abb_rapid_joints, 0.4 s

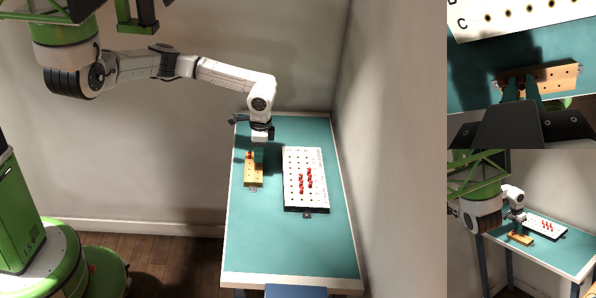R joints -82 70 97 85 -70 -82 -13, 734 280 865, 0 0 -100, 14 -99 0, 18. Torso joints 481. Base. Camera 861 -804 1778, -17 76 -63, 98 21 -1
MoveAbsJ [-82.2,69.6,96.7,84.6,-70.3,-81.9,-12.8], vmax, fine, tool0;
g_MoveTo 17.6;
Set_torso [480.7];
Set_base [0.0,0.0,0.0];

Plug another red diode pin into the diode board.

MoveAbsJ [-82.2,69.5,96.8,84.4,-70.1,-81.8,-12.6], vmax, fine, tool0;
g_MoveTo 0.0;
